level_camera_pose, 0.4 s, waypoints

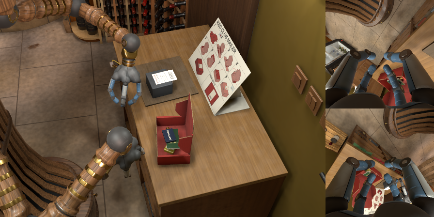R -154 1277 816, -5 94 34, -23 -35 91, 45, tips 0 -33 179, 33 0 178, 0 32 179, -33 0 179. L -190 1387 1206, -16 89 -43, -3 43 90, 40, tips 0 30 179, 30 0 178, 0 -30 179, -30 0 178. Base. Camera 2329, 0 77 64, 100 0 0
R461819454495594534477465591045t500500500i500500500m500500500r500500500 L453847552484589457497543590040t500500500i500500500m500500500r500500500 B500500500

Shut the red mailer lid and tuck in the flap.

R462820453495594535477465591045 L453847551484589457497543590041i500500499
